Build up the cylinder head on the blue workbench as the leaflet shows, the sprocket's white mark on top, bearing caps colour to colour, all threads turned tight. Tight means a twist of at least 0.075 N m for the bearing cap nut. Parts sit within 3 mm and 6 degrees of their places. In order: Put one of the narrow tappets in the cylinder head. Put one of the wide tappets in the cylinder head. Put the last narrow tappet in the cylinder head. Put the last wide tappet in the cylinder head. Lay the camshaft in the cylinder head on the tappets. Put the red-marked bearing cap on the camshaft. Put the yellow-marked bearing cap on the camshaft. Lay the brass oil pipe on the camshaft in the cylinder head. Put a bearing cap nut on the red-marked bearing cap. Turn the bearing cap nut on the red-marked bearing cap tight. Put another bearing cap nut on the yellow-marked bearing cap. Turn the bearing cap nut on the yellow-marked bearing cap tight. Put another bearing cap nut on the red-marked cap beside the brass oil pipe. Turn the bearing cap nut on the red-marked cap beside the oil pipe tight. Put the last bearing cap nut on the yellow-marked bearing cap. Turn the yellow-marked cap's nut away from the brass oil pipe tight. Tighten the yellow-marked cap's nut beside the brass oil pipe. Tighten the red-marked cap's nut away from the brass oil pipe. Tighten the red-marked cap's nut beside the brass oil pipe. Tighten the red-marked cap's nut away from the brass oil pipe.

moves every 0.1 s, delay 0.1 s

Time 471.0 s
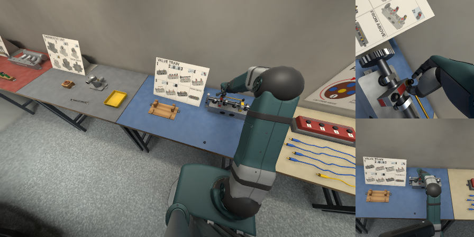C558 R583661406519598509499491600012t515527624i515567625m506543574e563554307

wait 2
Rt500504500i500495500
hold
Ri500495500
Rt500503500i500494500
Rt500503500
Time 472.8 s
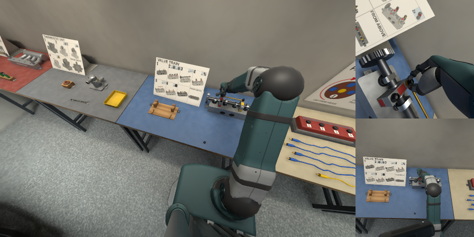C558 R583661406519598509499491600000t512536623i525553625m507543568e563554307

Rt502502499i498498499m500500501
Rt500497501i501504501m500500502
R503500500t500495500i502506501
R503500500t500494501i502509501m500500501
Rt501492500i498514500m500500503
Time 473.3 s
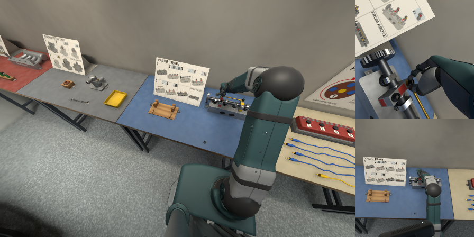C558 R583661406519598509499491600001t512533623i525556625m507543569e563553307

Rt502496501i493513500m500500504
R500500501i492507500m500500504
R499499501500500501500t502499501i494500500m500500503
R500499500499502502500
R501498500500504504500i498498500
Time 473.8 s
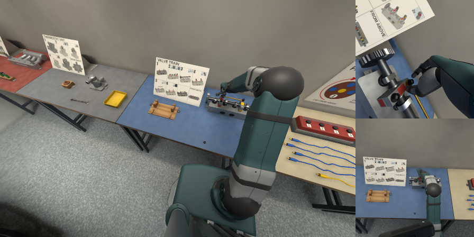C558 R583661406519598508500492600013t514527625i517568626m506543574e563554307

R501499501500506505500
R500501501500505504500
R500501500500503502500
hold
hold
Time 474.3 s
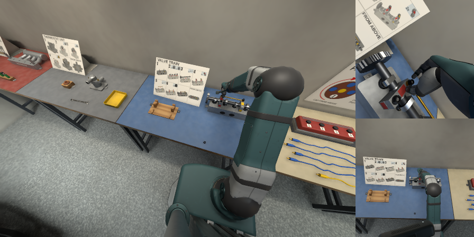C558 R583661406513599507507492599013t515527625i516567626m507543574e563554308

R500500500500500500500
Rt500506500i500494500
hold
Rt500506500i500494500
Rt500506500i500494500
Rt500506500i501494500
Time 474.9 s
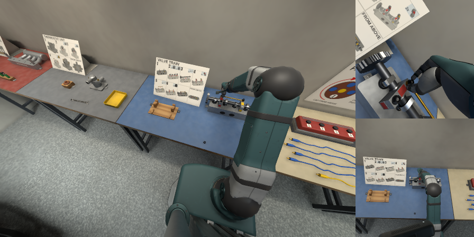C558 R583661406513599507508492599005t515532625i516561626m507543574e563554308

Rt500502499i500497499
Rt501509497i502491497m500500499
Rt502516494i503484494m500500497
Rt502521492i503480491
Rm500500497
Ri504480492m500500497
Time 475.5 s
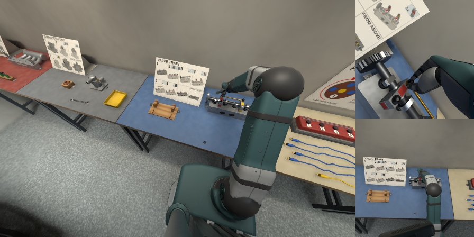C558 R583661406513599507507492599000t515536624i516558626m507543572e563554308

Rm500500497
Rm500500497
R500500500500501501500
R500500500501505504500t503520493m500500497
R501501500502508507500
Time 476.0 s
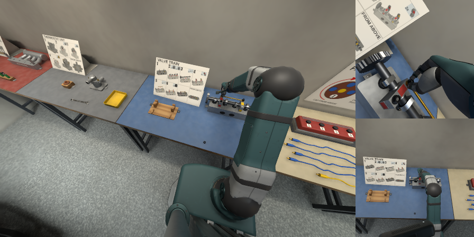C558 R583661406513599507508492599000t514536624i519558626m507544567e563554308

R502501500502510508500m500500497
R502501500501510508500
R501501500501510508500t506520493m500501498
R501501499502510508500
R502501499503510508500
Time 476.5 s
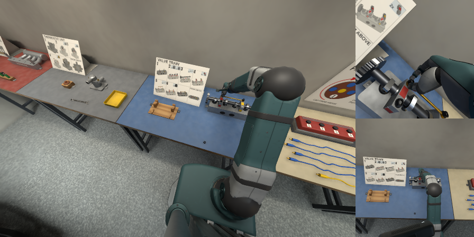C558 R583661406500600509526492596000t513536624i519557626m507544564e564554308

R502501499503510508500
R501501499503510508500
R501501499504510508500t507520492
R502501499505510508500
R501501499504509507500
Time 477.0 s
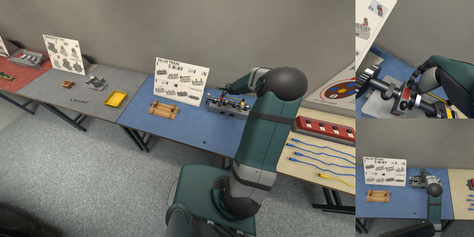C558 R583661406488598516544491589000t514536624i519558626m507545563e564553307

R501500500502506505500
Rt507519493
hold
hold
Rt504514495i499485494
